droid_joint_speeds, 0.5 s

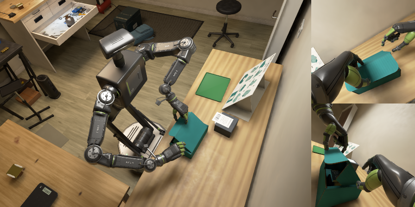R joints 60 68 -80 93 0 34 80, 512 -213 993, 28 67 -69, 48 52 70, 27, tips 15 16 124, 15 74 125, 6 43 74, -10 41 66, -21 39 60. L joints 110 13 -113 118 45 -68 122, 446 -66 1019, 17 -23 -96, -98 7 -19, 32, tips 15 -14 125, 15 -80 125, 6 -44 74, -10 -40 66, -21 -39 60. Torso joints 449. Base. Camera 751 -705 2138, -36 49 -79, 87 47 -11

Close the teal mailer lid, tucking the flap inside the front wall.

[0.60, -0.37, -0.35, -0.61, -0.73, 0.57, 0.50, 0.69, 0.000, -0.003, 0.002, 0.000, 0.000, 0.000, 0.000, 0.000, 0.000, 0.000, 0.000, 0.000, 0.000, 0.000, 0.000, 0.00, 0.00, 0.00, 0.00, 0.00, 0.00, 0.00, 0.67, 0.000, 0.000, 0.000, 0.000, 0.000, 0.000, 0.000, 0.000, 0.000, 0.000, 0.000, 0.000, 0.000, 0.000, 0.000, 0.000, 0.000, 0.000, 0.000]
